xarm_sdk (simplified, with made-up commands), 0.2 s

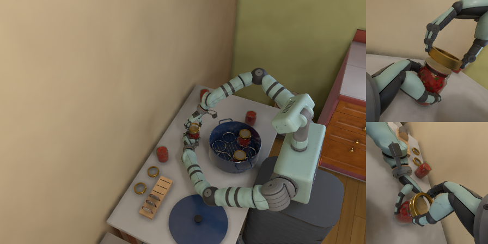R 607 -94 956, 0 0 -100, 71 70 0, 58, tips 14 4 105, 17 75 105, 3 75 105. L 607 -95 879, -22 -92 -33, -97 24 -1, 59, tips 13 -5 104, 18 -77 105, 3 -78 105. Base. Camera 105 937 2345, 32 -57 -76, -90 -44 -4
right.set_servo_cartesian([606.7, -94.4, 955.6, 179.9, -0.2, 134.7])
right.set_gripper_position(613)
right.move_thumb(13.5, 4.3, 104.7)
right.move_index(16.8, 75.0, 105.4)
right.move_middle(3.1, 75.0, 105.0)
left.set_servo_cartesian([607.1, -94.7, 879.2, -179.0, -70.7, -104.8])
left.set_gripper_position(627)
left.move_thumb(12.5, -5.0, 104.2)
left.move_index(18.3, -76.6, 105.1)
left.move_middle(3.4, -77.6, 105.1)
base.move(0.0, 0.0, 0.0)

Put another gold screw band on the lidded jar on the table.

right.set_servo_cartesian([603.5, -95.2, 949.1, 174.5, 3.7, 134.6])
right.set_gripper_position(457)
right.move_thumb(15.0, 28.7, 102.5)
right.move_index(15.9, 59.1, 104.5)
right.move_middle(3.2, 66.1, 104.1)
left.set_servo_cartesian([607.0, -94.6, 879.5, -178.9, -70.7, -104.9])
left.set_gripper_position(470)
left.move_thumb(14.5, -30.9, 101.1)
left.move_index(17.8, -56.9, 104.1)
left.move_middle(3.5, -69.0, 104.2)
base.move(0.0, 0.1, 0.0)
